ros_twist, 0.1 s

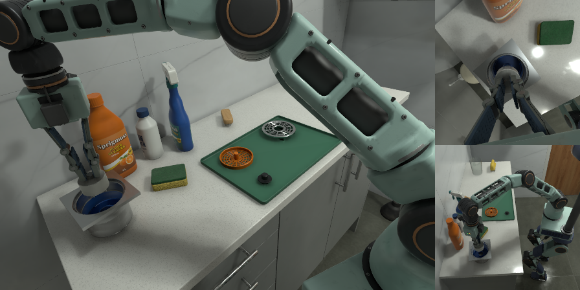R 436 463 158, 0 0 -100, 0 -100 0, 14. Base. Camera -78 347 474, 79 -28 -55, -38 -92 -9

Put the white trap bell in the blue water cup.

twist: {linear: {x: -0.006, y: 0.003, z: -0.111}, angular: {x: 0.00, y: 0.00, z: 0.00}}
gripper: {position: 0.000}
cmd_vel: {linear: {x: 0.000, y: 0.000}, angular: {z: 0.00}}
